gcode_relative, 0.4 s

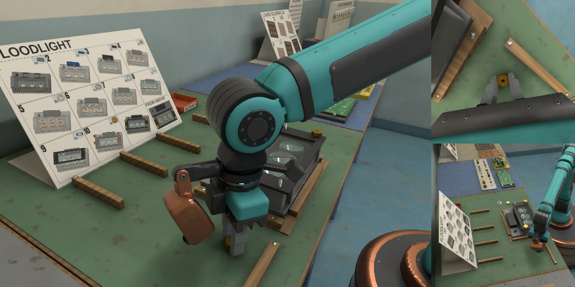R 334 641 15, 0 0 -100, -94 35 0, 23. Camera 86 911 388, 66 -59 -47, -65 -76 4

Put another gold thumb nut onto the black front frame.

G91 G1 X-0.3 Y-0.3 Z38.4 A0.0 B0.0 C1.5 S0.4
